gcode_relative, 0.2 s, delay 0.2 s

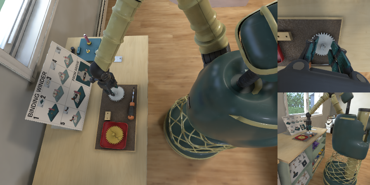R 628 -89 820, 0 0 -100, -30 -95 0, 40. Base. Camera 395 270 1668, 8 -37 -93, -100 -2 -8

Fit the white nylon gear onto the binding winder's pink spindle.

G91 G1 X-0.6 Y0.5 Z-4.8
